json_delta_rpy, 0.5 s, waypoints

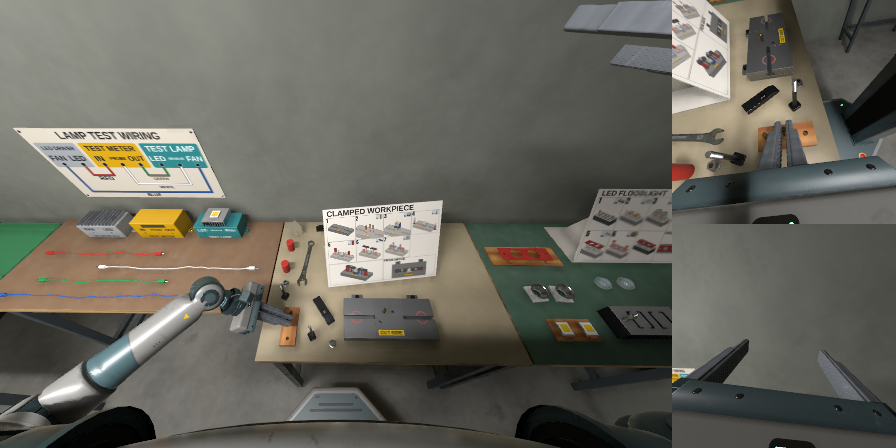R 523 -372 732, 96 27 -7, 23 -92 -32, 128. L 378 153 62, -1 -65 -76, -100 1 0, 8. Base. Head 0 48. Camera 132 -1 792, 67 0 -74, 0 -100 0

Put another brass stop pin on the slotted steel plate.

{"right": {"position": {"x": 0.0, "y": -0.6, "z": -0.1}, "rotation": {"roll": 0.0, "pitch": -0.1, "yaw": 0.0}}, "left": {"position": {"x": 13.6, "y": -157.2, "z": 34.3}, "rotation": {"roll": 0.1, "pitch": -0.3, "yaw": -3.7}, "grip": 0.00}}
